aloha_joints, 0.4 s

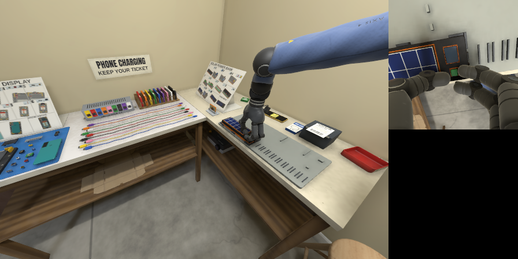R joints 124 19 -118 106 -67 26 -44, 720 -23 40, 0 -2 -100, -78 -62 2, 8, tips 0 -16 159, 15 17 161, -15 12 158. Torso joints 445. Camera 136 30 475, 74 31 -60, 38 -92 0
[2.155, 0.327, -2.065, 1.853, -1.171, 0.448, -0.773, 0.05, 0.000, -0.016, 0.159, 0.015, 0.017, 0.161, -0.015, 0.012, 0.158, 0.445]

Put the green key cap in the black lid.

[2.160, 0.329, -2.062, 1.854, -1.174, 0.453, -0.774, 0.09, 0.000, -0.019, 0.159, 0.015, 0.018, 0.161, -0.015, 0.016, 0.159, 0.445]
